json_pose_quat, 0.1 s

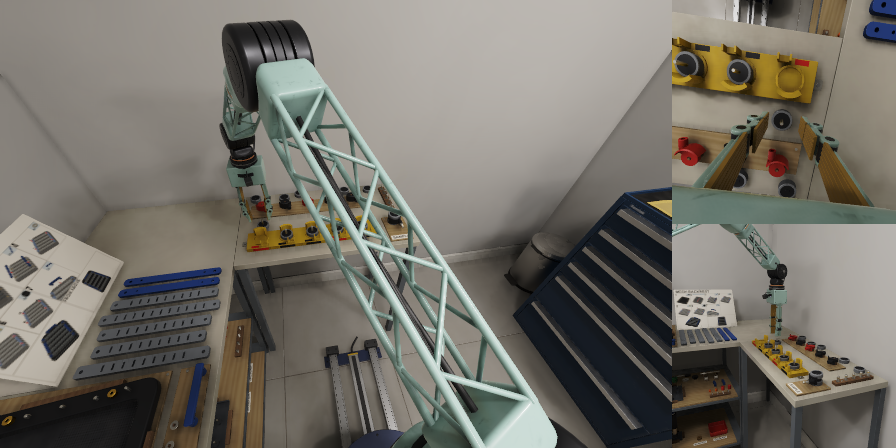R 922 367 80, -2 -1 -100, 0 100 -1, 61. Base. Camera 62 196 780, 72 -13 -68, -17 -99 0
{"arm": {"position": [0.922, 0.367, 0.080], "rotation": [0.008, 0.001, -1.000, 0.006], "gripper": 0.061}, "base": [0.000, 0.000, 0.000]}

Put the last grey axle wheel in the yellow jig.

{"arm": {"position": [0.923, 0.367, 0.074], "rotation": [0.001, 0.000, -1.000, 0.000]}}
